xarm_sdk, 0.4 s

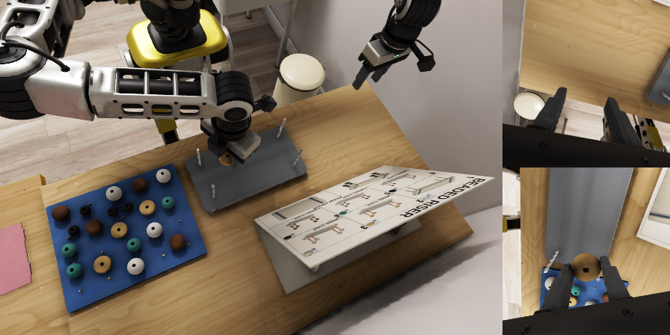R 434 -45 157, 0 -1 -100, 91 41 0, 37. L 378 364 173, 0 -1 -100, 4 -100 1, 53. Base. Camera 682 -173 740, -32 26 -91, 42 90 11
right.set_servo_cartesian([433.7, -44.7, 157.0, -179.9, 0.5, 114.0])
right.set_gripper_position(286)
left.set_servo_cartesian([378.2, 364.3, 172.7, 179.7, 0.0, 2.4])
left.set_gripper_position(406)
base.move(0.0, 0.0, 0.0)

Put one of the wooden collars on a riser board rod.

right.set_servo_cartesian([398.3, 48.7, 145.0, -180.0, 0.4, 101.3])
right.set_gripper_position(248)
left.set_servo_cartesian([377.1, 370.2, 175.5, 180.1, 0.0, 46.0])
